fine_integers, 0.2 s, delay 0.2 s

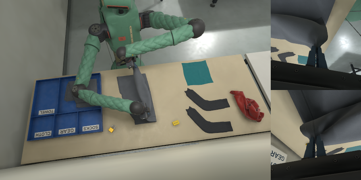R 877 -66 152, 8 40 -91, -98 20 1, 6. L 502 -36 241, 8 39 -92, -98 20 0, 4. Base. Camera 1088 -214 1237, -36 10 -93, 33 94 -2
87674,-6595,15178,-17627,21710,3824,631,50221,-3586,24066,-17660,21707,3747,392,0,0,0

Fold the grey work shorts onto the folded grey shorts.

87518,-7390,14434,-17396,21392,4098,691,49868,-5044,22726,-17359,21407,4045,0,-2,-4,-6
